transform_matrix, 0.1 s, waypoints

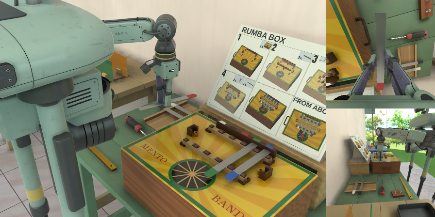R 572 103 210, 0 0 -100, 24 97 0, 21. Base. Camera -74 -634 737, 57 66 -50, 76 -65 0
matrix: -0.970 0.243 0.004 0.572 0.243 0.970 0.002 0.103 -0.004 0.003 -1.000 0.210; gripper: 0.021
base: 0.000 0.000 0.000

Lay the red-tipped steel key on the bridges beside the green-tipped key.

matrix: -0.635 0.772 -0.001 0.554 0.772 0.635 -0.001 0.051 0.000 -0.002 -1.000 0.239; gripper: 0.000
